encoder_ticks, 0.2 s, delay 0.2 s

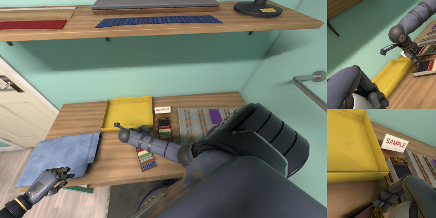R joints 12 4 -29 80 -26 -98 104, 464 -196 47, 0 0 -100, 20 -98 0, 14, tips 15 32 124, 24 61 126, 6 61 126, -10 42 56, -22 42 51. L joints 6 47 -25 97 110 -48 -79, 451 176 190, 18 -46 -87, -30 81 -50, 0, tips 21 -44 80, 18 -48 125, 6 -44 75, -10 -40 66, -22 -38 60. Torso joints 872. Base. Head -42 52. Camera 106 -50 796, 46 -41 -79, -67 -74 0
2181,2093,1718,2956,1747,928,3233,14,15,32,124,24,61,126,6,61,126,-10,42,56,-22,42,51,2111,2579,1767,3153,3297,1504,1154,0,21,-44,80,18,-48,125,6,-44,75,-10,-40,66,-22,-38,60,872,0,0,2048,1569,2639

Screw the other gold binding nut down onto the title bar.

2130,2252,1621,3105,1842,1113,2994,31,15,23,124,24,70,125,6,70,126,-10,40,59,-21,40,54,2112,2579,1766,3155,3296,1505,1156,0,21,-44,80,18,-48,125,7,-44,74,-10,-40,67,-22,-38,60,871,0,0,2048,1569,2638
